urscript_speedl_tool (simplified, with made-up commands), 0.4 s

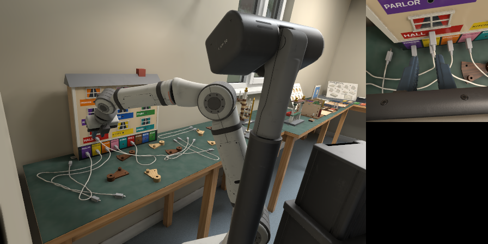R -328 348 771, -39 79 47, 77 0 63, 24. Base. Camera 1246, 3 32 95, 100 -9 0

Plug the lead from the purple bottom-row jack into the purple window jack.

speedl(in_tool([0.000, -0.193, 0.073, -0.12, -0.28, 0.19]), a=5)
rq_move(200)
set_base([0.000, 0.000, 0.000])
